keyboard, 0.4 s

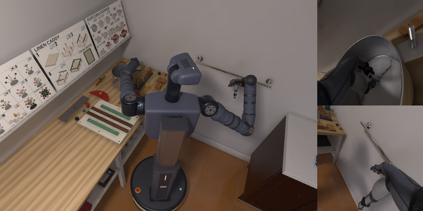R 608 971 1032, 0 100 0, -5 0 100, 96, tips 15 -12 123, 21 106 124, 4 106 125, -13 107 122, -28 104 102. L -239 1197 1376, -4 100 -3, 98 3 -18, 13, tips 16 -29 124, 24 -59 125, 6 -55 125, -10 -43 56, -22 -42 51. Base. Camera 2090, 5 75 66, 100 -7 0

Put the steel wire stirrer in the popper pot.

L> z7 thumb -1 23 6 index 2 -14 4 middle 1 -13 5
